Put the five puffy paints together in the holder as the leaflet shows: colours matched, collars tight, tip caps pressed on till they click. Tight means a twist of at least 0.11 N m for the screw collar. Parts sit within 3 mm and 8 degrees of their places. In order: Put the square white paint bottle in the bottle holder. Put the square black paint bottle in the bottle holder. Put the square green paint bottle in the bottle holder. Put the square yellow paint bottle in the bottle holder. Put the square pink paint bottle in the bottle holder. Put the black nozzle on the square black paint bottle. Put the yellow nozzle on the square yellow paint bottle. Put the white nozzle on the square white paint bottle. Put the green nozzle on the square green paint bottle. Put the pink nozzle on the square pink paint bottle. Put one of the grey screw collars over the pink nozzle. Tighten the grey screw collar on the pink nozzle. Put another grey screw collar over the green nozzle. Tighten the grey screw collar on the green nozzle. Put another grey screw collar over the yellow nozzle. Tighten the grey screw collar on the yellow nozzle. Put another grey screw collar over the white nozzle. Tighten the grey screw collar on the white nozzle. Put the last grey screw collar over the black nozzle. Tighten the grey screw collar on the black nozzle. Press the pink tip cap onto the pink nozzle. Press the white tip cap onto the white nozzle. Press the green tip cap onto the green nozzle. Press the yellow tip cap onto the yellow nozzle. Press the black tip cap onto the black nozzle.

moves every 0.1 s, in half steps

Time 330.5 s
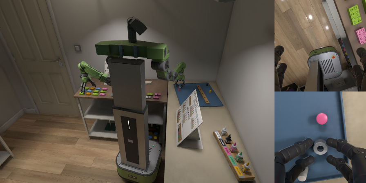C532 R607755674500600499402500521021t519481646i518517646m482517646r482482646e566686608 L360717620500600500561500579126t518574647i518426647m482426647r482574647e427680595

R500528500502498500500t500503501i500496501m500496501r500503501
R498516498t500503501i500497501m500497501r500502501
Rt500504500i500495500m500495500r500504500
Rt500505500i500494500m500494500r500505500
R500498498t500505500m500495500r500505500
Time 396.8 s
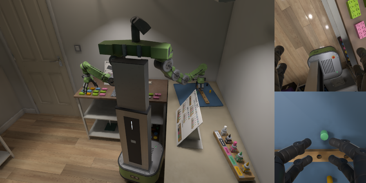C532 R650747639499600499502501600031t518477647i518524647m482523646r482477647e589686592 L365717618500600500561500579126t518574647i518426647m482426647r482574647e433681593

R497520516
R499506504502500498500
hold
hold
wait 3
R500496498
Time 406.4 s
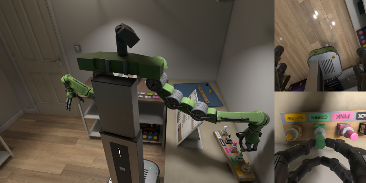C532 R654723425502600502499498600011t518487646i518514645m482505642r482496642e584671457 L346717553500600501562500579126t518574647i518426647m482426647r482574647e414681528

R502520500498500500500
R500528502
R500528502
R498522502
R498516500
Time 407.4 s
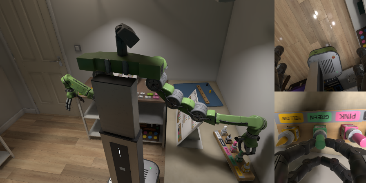C532 R654732425502600501499499600011t518487646i518514645m482505642r482496642e584673458 L346717553500600500562500579126t518574647i518426647m482426647r482574647e414681528

R496522501500500500500
hold
Rt500520490i500470484m500479487r500521487
R498512502t500507497i500489496m500492496r500508496
R498504502t500499500i500500501m500501500r500499500
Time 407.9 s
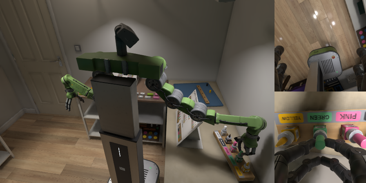C532 R654733425502600501499499600012t518486646i518514645m482506642r482495642e584673458 L346717553500600500562500579126t518574647i518426647m482426647r482574647e414681528

R498496502t500499500i500501500
R498490500t500499500i500501500m500501500r500499500
R498490500t500498500i500501500m500501500r500498500
Rt500496500i500503500m500503500r500497500
Rr500497500
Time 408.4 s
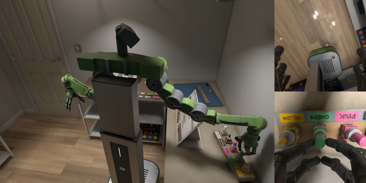C532 R654732425502600501499499600019t518483646i518517646m482509643r482492642e583673458 L346717553500600501562500579126t518574647i518426647m482426647r482574647e414681528

Rt500499500
R498494502t500499500m500505501r500495501
R498478502m500507502r500492502
R497458504t500498501i500501501m500508503r500491503
R499446516m500507503r500493503
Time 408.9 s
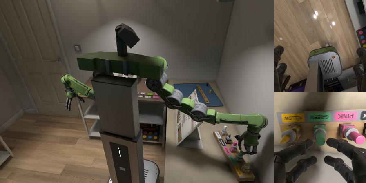C532 R654727426502600501499499600023t518480646i518519646m482516645r482484644e583673458 L346717553500600501562500579126t518574647i518426647m482426647r482574647e414681528

R499448538t500496500i500504501m500507502r500493502
R499460577t500497500r500495501
R499474609i500503500
R500490630500502500500m500502500
R501496634
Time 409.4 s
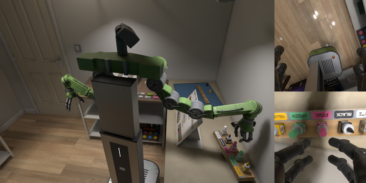C532 R655719446503600500500500600031t518477647i518523647m482523647r482477646e582676468 L346717553500600501562500579126t518574647i518426647m482426647r482574647e414681528

R501500636502502502500r500499500
R501500636502502502500
R501502634502504502500
R499502634
R499502634502502500500
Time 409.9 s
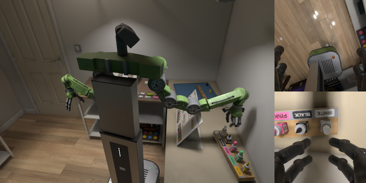C532 R656719480502600500502500600031t518477647i518523647m482523647r482477646e581680485 L346717553500600500562500579126t518574647i518426647m482426647r482574647e414681528

R499500634
R499498634502502498500
R499500632502504500500
R500504630
R499508622
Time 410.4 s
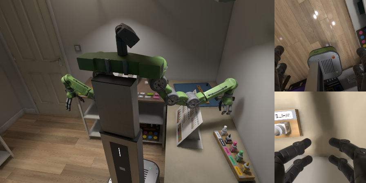C532 R657720515502600500505499600031t518477647i518523647m482523647r482477646e583679500 L346717553500600500562500579126t518574647i518426647m482426647r482574647e414681528

R499518597
R500526569
R498532534
R498532510
R498522498
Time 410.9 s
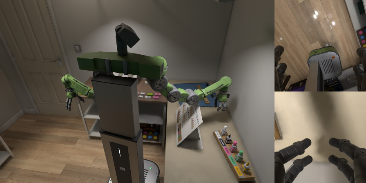C532 R657727531502600501505499600031t518477647i518523647m482523647r482477646e583679508 L346717553500600500562500579126t518574647i518426647m482426647r482574647e414681528

R499506496500500498500
R498498498
hold
hold
B505500502
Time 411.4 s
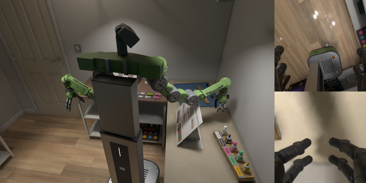C532 R657728531502600501505499600031t518477647i518523647m482523647r482477646e583680508 L346717553500600500562500579126t518574647i518426647m482426647r482574647e414681528

B513500505
B523499509
B533499512
B542500515
B549500518
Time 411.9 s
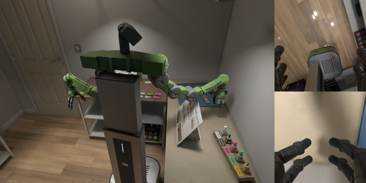C532 R660728548502600501501499600031t518477647i518523647m482523647r482477646e587680524 L349717560500600501559499581126t518574647i518426647m482426647r482574647e417681538

B554500520
B558499522
B560500523
B560500523
B559500522
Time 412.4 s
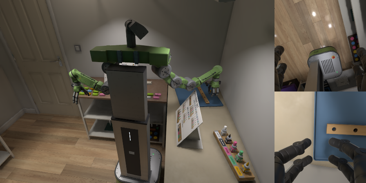C532 R665728591502600501494499600031t518477647i518523647m482523647r482477646e594680561 L354717580500600500553500585126t518574647i518426647m482426647r482574647e423681562

B557500521
B552500520
B546500518
B538499515
B530499511
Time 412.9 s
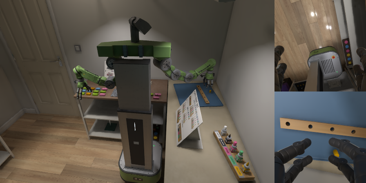C532 R666728629502600501487499599031t518477647i518523647m482523647r482477646e597680593 L356717596500600500547500588126t518574647i518426647m482426647r482574647e427681583

B520500507
B510500504
hold
hold
hold
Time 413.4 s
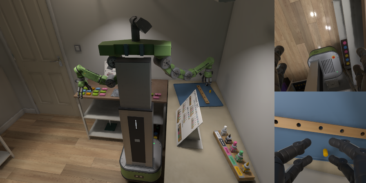C532 R666728636502600501485499599031t518477647i518523647m482523647r482477646e598680600 L357717599500600500545500589126t518574647i518426647m482426647r482574647e428681587

hold
hold
R499502502 L499502502
R499510497e500512500 L498512499e500512500
R498524495e500528500 L497528497e500528500
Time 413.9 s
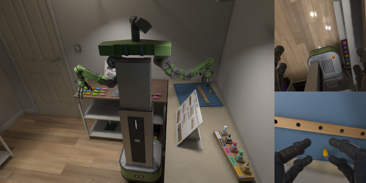C532 R666729637502600501485499599031t518477647i518523647m482523647r482477646e598680600 L357718599500600500545500589126t518574647i518426647m482426647r482574647e428682587

R498540495e498542499 L498544495e500542500
R498550499e498546499 L499554497e502550501
R498554499e498548499 L498556499e502552501
R498550499e500548500 L498550499e500550500
R498544499e500548500 L498546499e500548500
